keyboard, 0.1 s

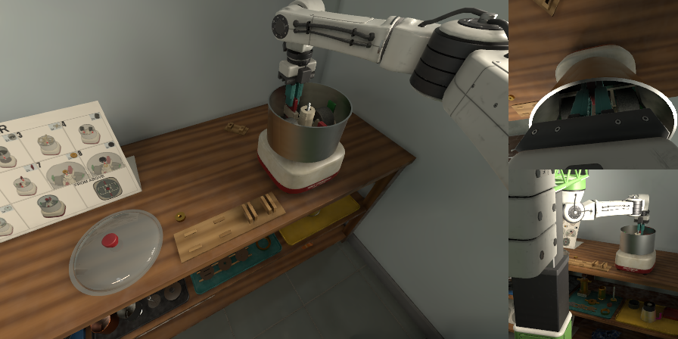R 122 374 618, 0 100 0, 90 0 44, 13. Base. Camera 1402, 0 75 66, 100 0 0

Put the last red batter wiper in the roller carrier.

> x13
